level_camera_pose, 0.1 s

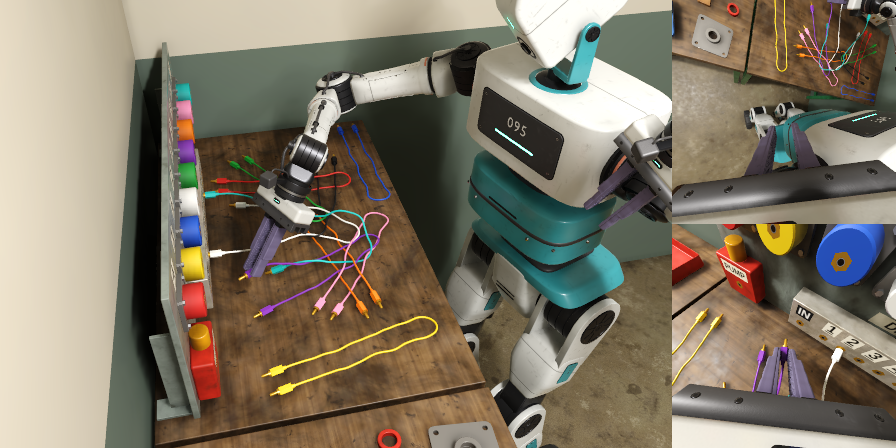R -167 867 871, -44 82 -37, -64 0 77, 14. L 421 614 742, -23 91 34, -48 -41 77, 28. Base. Camera 953, 0 65 76, 100 0 0
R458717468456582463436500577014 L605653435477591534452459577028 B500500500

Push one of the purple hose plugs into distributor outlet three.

R457713480450582471450500587000 L605653435477591534452459577029
